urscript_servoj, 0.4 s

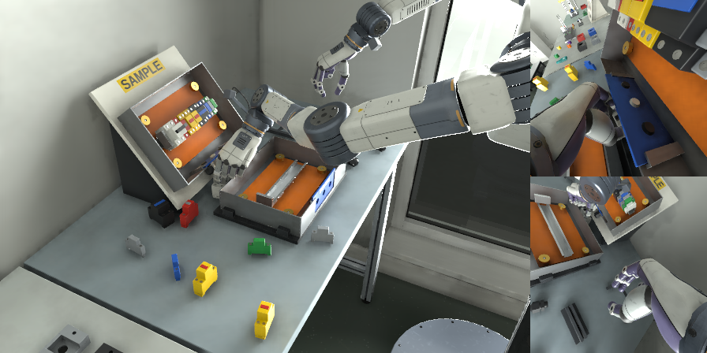R joints 93 42 -112 98 72 -35 27, 590 -125 178, 0 0 -100, 77 64 -1, 26, tips 15 26 124, 24 67 125, 7 67 125, -10 40 66, -22 39 59. L joints 60 13 -75 48 24 -93 140, 689 236 57, 29 6 -96, 11 -99 -3, 13, tips 15 -27 124, 16 -67 125, 6 -44 65, -10 -40 58, -22 -40 53. Torso joints 779. Base. Camera -18 1062 837, 46 -66 -59, -82 -57 0
servoj([1.6198, 0.7372, -1.9531, 1.7159, 1.2635, -0.6191, 0.4682]) # right
rq_move(185) # right
set_thumb([0.015, 0.026, 0.124]) # right
set_index([0.024, 0.067, 0.125]) # right
set_middle([0.007, 0.067, 0.125]) # right
set_ring([-0.010, 0.040, 0.066]) # right
set_little([-0.022, 0.039, 0.059]) # right
servoj([1.0551, 0.2193, -1.3024, 0.8358, 0.4217, -1.6245, 2.4439]) # left
rq_move(221) # left
set_thumb([0.015, -0.027, 0.124]) # left
set_index([0.016, -0.067, 0.125]) # left
set_middle([0.006, -0.044, 0.065]) # left
set_ring([-0.010, -0.040, 0.058]) # left
set_little([-0.022, -0.040, 0.053]) # left
set_torso([0.779])
set_base([0.000, 0.000, 0.0000])

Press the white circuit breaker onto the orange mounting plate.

servoj([1.6199, 0.7370, -1.9531, 1.7166, 1.2624, -0.6197, 0.4694]) # right
set_thumb([0.014, 0.026, 0.124]) # right
set_little([-0.021, 0.039, 0.059]) # right
servoj([1.0324, 0.3496, -1.3089, 1.0031, 0.4144, -1.5956, 2.3843]) # left
rq_move(255) # left
set_thumb([0.017, -0.045, 0.119]) # left
set_index([0.018, -0.049, 0.120]) # left
set_middle([0.006, -0.045, 0.063]) # left
set_ring([-0.010, -0.041, 0.057]) # left
set_little([-0.022, -0.041, 0.051]) # left
set_base([0.000, 0.000, -0.0001])
